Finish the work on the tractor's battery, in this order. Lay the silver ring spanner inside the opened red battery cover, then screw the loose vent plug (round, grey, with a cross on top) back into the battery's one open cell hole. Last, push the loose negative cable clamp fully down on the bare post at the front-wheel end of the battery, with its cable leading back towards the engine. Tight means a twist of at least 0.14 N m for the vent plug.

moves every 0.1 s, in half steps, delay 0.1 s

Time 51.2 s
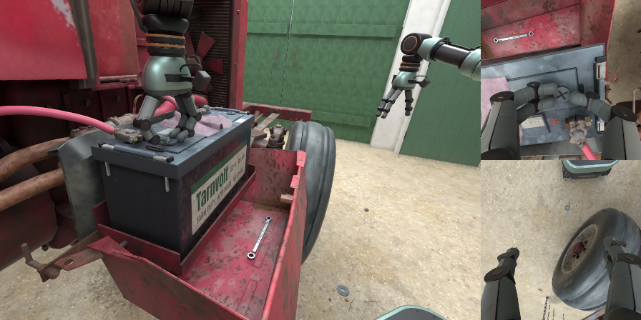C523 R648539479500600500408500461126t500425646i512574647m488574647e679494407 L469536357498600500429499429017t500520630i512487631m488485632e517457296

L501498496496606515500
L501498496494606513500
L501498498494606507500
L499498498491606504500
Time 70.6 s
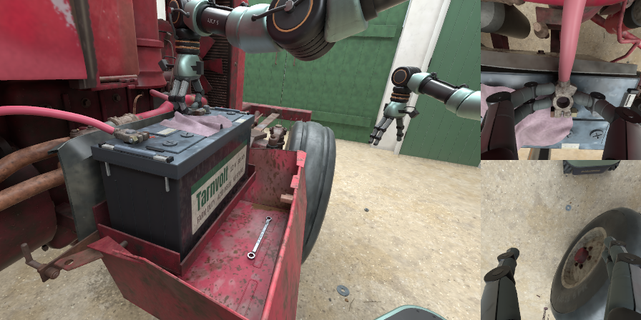C523 R648565479501600500408500461126t500425646i512574647m488574647e679520407 L466536417500600500536500593027t500526630i512485631m488479631e524484363

Lt500485493i500509494m500511495
Lt500485492i500511494m500511495
Lt500484491i500513493m500511495
Lt500483491
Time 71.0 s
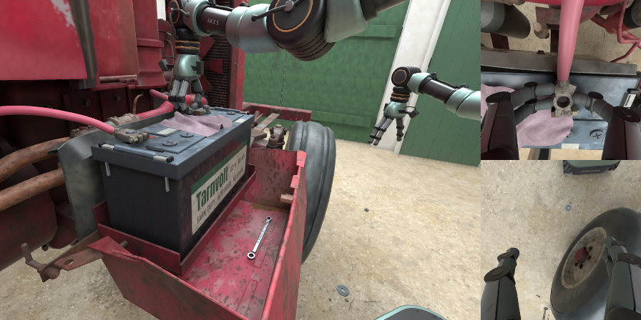C523 R648565479501600500408500461126t500425646i512574647m488574647e679520407 L466536417500600500536500593023t500523630i512484630m488482630e524484363

Lt500481489i500516492m500514494
hold
Lt500480488
Lm500514493
L502492499
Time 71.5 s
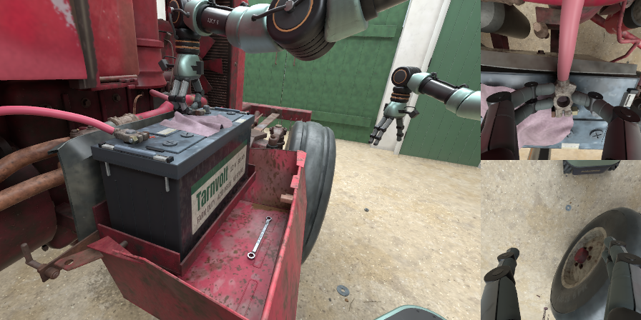C523 R648565479501600500408500461126t500425646i512574647m488574647e679520407 L466536417500600500536500593023t500523630i512484631m488483630e524484363

L502480499
L504464499
L508456502
L512458509502502501500
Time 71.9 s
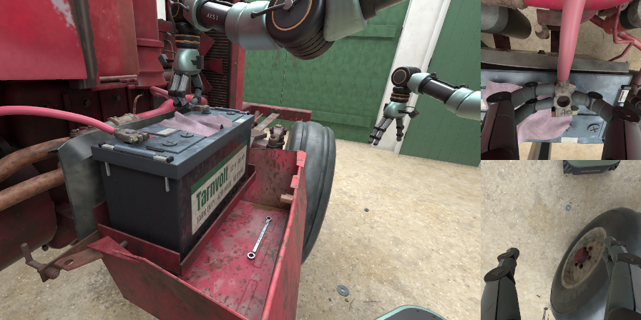C523 R648565479501600500408500461126t500425646i512574647m488574647e679520407 L466532417500600500536500593023t500523631i512484631m488483630e524483363

L522472527504502499500
L529488539507502498500
L532496542507504498500
L529498537507504498500
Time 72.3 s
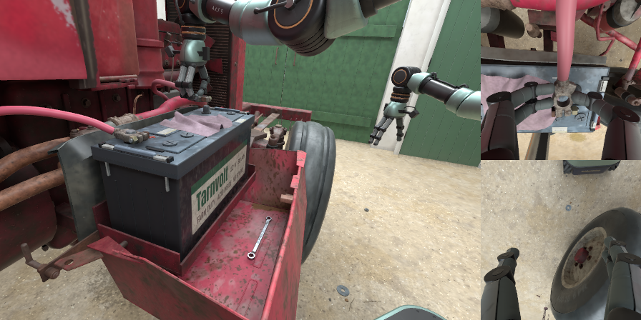C523 R648565479501600500408500461126t500425646i512574647m488574647e679520407 L470527424501600503537496593023t500523631i512484631m488483630e525482366

L518504524t500479487i500517491m500515493
L510510509t500477484i500519489m500516491
Lt500476483m500518490
hold
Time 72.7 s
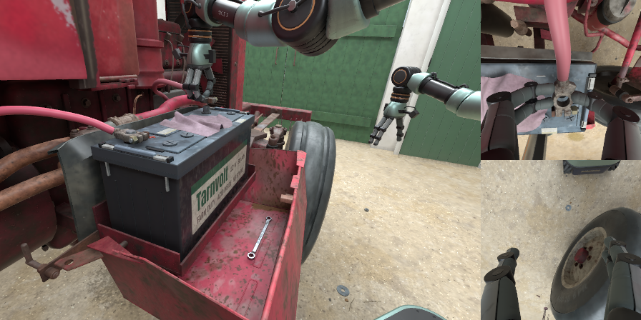C523 R648565479500600500408500461126t500425646i512574647m488574647e679520407 L473529428502600506538494592023t500523631i512484631m488482631e527482368

hold
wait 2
L502500499
L502504501
L504504499
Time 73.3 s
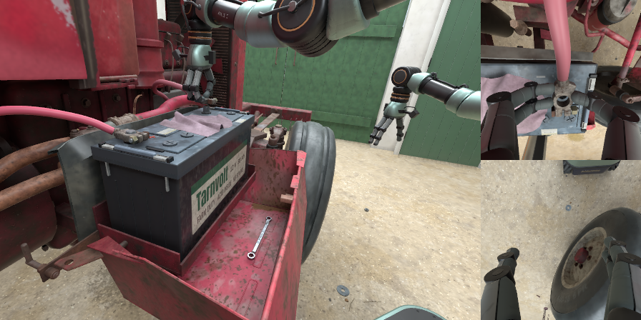C523 R648565479501600500408500461126t500425646i512574647m488574647e679520407 L473530428502600506538494592022t500523631i512484631m488482631e527482368

hold
L505500497
L505500497
L507502498
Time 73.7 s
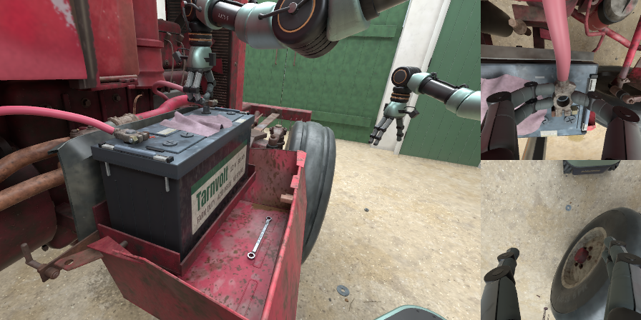C523 R648565479501600500408500461126t500425646i512574647m488574647e679520407 L473531428502600506538494592022t500523631i512484631m488482631e527483368

hold
L502502499
L501504498
hold
